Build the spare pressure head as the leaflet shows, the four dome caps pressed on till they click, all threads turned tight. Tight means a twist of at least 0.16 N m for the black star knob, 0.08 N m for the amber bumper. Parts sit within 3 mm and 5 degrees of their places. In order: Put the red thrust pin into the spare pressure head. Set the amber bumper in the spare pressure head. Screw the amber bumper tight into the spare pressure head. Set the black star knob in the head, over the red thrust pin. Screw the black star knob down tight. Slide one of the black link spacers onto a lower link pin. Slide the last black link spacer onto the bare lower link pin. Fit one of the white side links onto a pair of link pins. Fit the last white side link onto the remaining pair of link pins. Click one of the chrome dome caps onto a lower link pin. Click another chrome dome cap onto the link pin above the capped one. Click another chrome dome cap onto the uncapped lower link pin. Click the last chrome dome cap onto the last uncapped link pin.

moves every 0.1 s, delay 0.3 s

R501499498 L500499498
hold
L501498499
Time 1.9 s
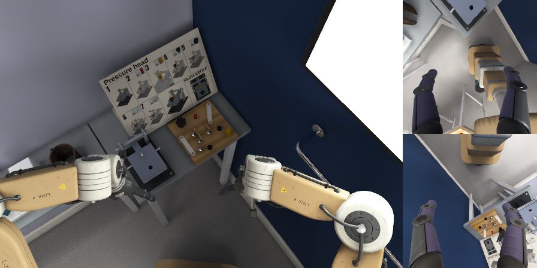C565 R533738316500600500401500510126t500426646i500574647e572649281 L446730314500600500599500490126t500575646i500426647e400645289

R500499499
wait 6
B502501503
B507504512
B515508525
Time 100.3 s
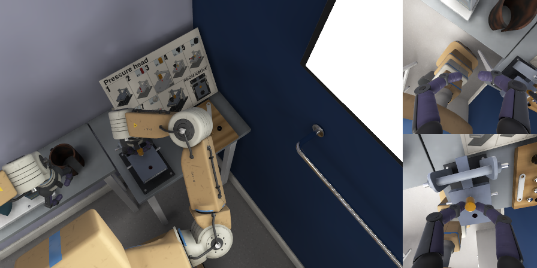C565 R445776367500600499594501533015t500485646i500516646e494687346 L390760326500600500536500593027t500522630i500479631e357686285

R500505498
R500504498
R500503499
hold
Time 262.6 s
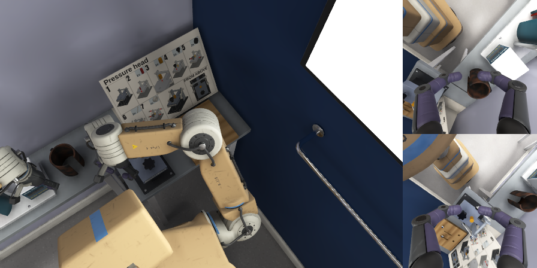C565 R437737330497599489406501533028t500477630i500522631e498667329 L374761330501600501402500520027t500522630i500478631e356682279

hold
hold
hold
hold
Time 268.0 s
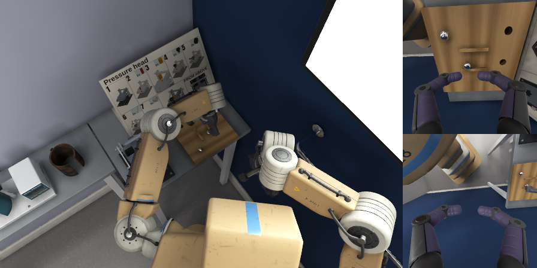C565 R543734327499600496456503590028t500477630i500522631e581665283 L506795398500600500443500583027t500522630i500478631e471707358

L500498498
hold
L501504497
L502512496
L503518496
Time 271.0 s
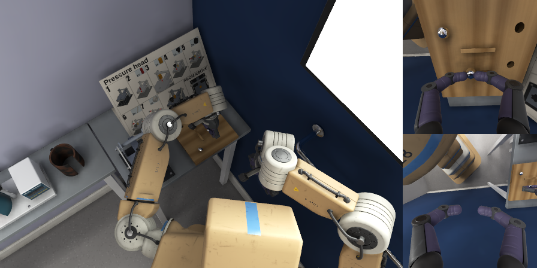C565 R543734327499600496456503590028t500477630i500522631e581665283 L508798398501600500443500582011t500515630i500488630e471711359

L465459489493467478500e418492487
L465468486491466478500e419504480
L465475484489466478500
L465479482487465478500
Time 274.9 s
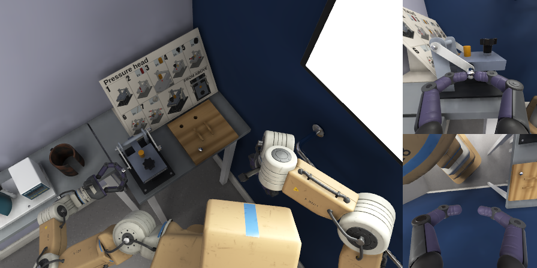C565 R543734327499600496456503590028t500477630i500522631e581665283 L429790354582500557557501418011t500515630i500488630e394757266

L505498502500500500500
L505498502
L506498502
L506498503
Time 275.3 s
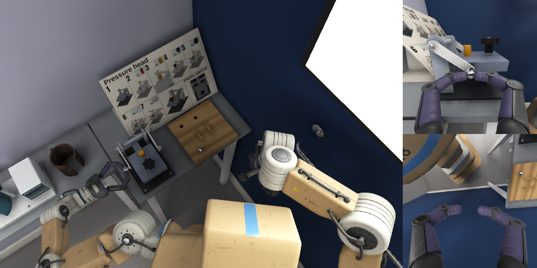C565 R543734327499600496456503590028t500477630i500522631e581665283 L431791355582501557557500418011t500515630i500488630e395758266

L506498503
L501498499
hold
L501498499
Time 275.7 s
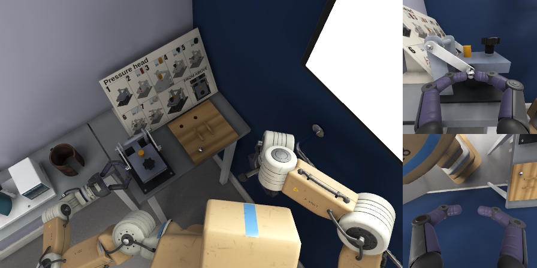C565 R542734326499600496456503590028t500477630i500522631e581665283 L433791356582500557557500418011t500515629i500488630e395759266

hold
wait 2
L505498502
L509498505
L512498507
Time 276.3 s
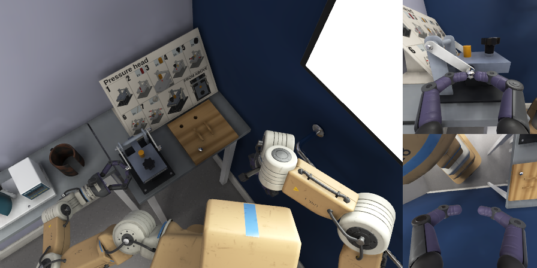C565 R543734327499600496456503590028t500477630i500522631e581665283 L432791356582500557557500418011t500515630i500488630e395759266

L514498508
L515498509
L515497509
hold
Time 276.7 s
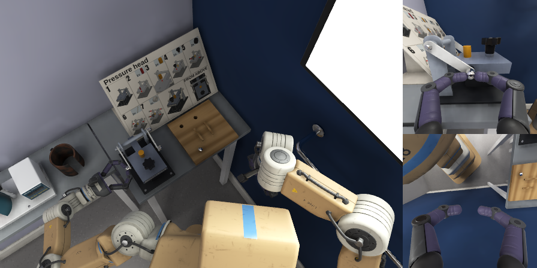C565 R542734326499600496456503590028t500477630i500522631e581665283 L433791357582500557557500418012t500516628i500487629e395760266

L512497508t500487496i500522490
L507497504
L501497500
L498497497
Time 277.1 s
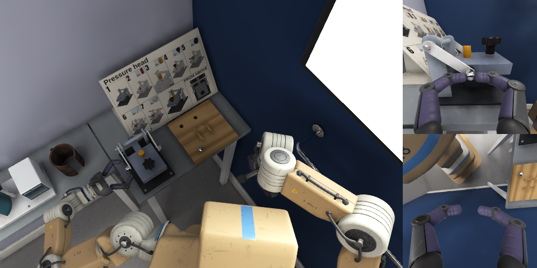C565 R542734326499600496456503590028t500477630i500522631e582665283 L434791357582500557557500418013t500516626i500487627e396761266

L497497496
L498497497t500486492i500522486
hold
hold
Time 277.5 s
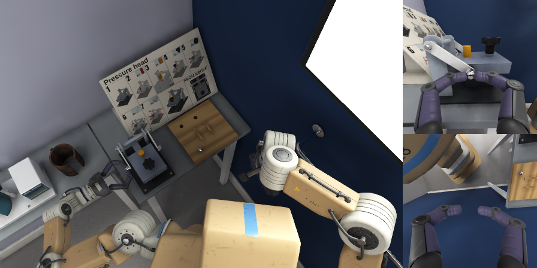C565 R543734327499600496456503590028t500477630i500522631e582665283 L433791356582501557557500418011t500515629i500488630e395760266

hold
hold
L498498497t500489493i500517489
Lt500496498i500506497
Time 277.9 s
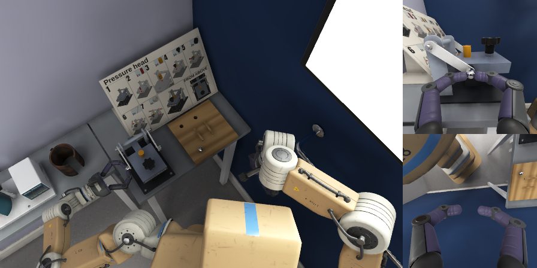C565 R543734327499600496456503590028t500477630i500522631e581665283 L433791356582500557557500418011t500515630i500488630e395759266

L498498497t500501500i500499500
L496498496t500504500i500497500
L492498493t500506500i500495500
L487496491t500506500i500491500
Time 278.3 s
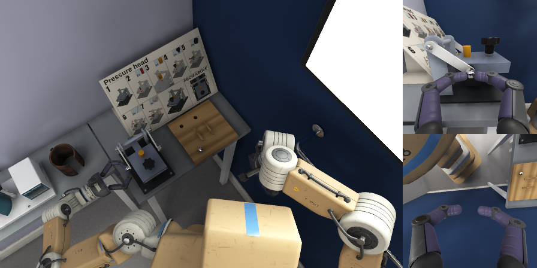C565 R543734327499600496456503590028t500477630i500522631e581665283 L432791356582500557557500418011t500515630i500488631e395759266

L483483495499500500500i500493500
L484466503498501498500t500501500
L494452513494503495500
L507445520491505493500
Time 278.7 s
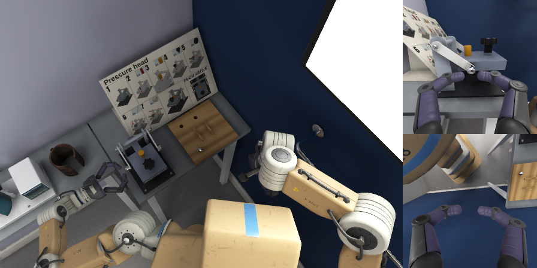C565 R543734327499600496456503590028t500477630i500522631e581665283 L428790353582501557557500418024t500522630i500481631e394757265

L526450523492506493500
L541461524495508496500
L552472524498512506500
L556481523502516517500
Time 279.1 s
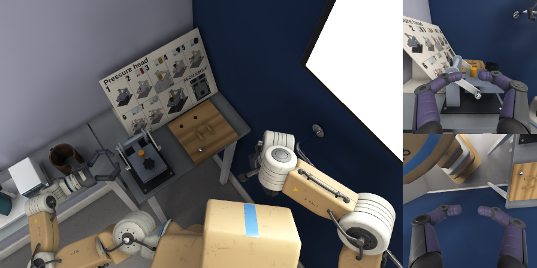C565 R543734327499600496456503590028t500477630i500522631e581665283 L427770360585501553552488416027t500522630i500479631e392754268

L556489521507521527500
L553495518511524532500
L549501515512525534500
L546504512513524536500
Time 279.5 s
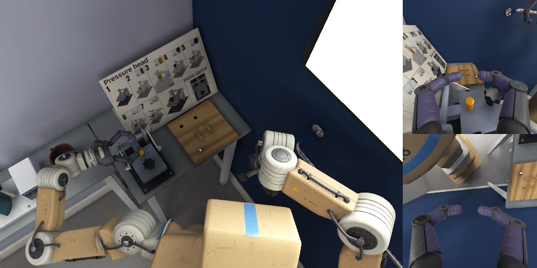C565 R543734327499600496456503590028t500477630i500522631e581665283 L449761370593514535536493407027t500522630i500479631e388753282

L544507511513523537500
L542510509511522537500
L542514508510521539500e555437568
L542519507509519540500e574438563
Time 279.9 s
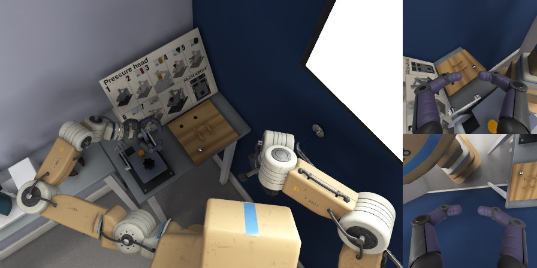C565 R543734327499600496456503590028t500477630i500522631e581665283 L469763376583556509498519402027t500522630i500479631e387730313

L543527506507517541500e594447558
L541536504504513538500e607467547
L536543501503510531500
L527543498502506521500
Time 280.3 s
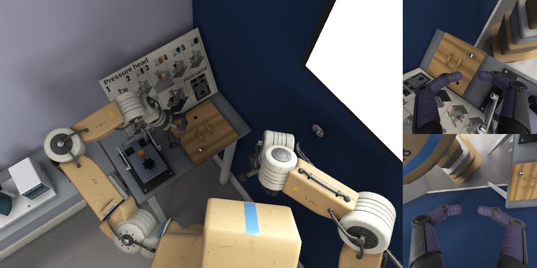C565 R543734327499600496456503590028t500477630i500522631e581665283 L485772379541591500457519412027t500522630i500479631e410704341

L516535497501503511500
L508524497500501504500
L503511498500500501500
L501503498
